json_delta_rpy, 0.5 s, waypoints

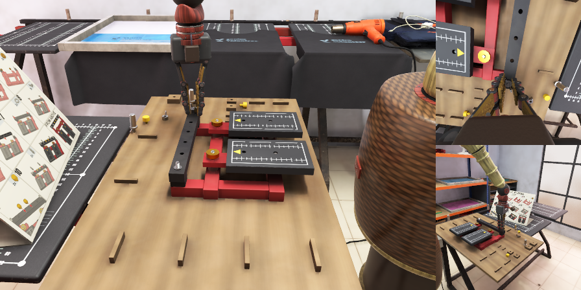R 610 -80 97, 0 1 -100, 94 35 0, 16. Camera 370 729 461, 18 -85 -50, -98 -21 -1

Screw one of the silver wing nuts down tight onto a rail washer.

{"arm": {"position": {"x": 0.4, "y": -0.6, "z": 0.3}, "rotation": {"roll": -0.2, "pitch": 0.1, "yaw": -64.7}, "grip": 0.07}}
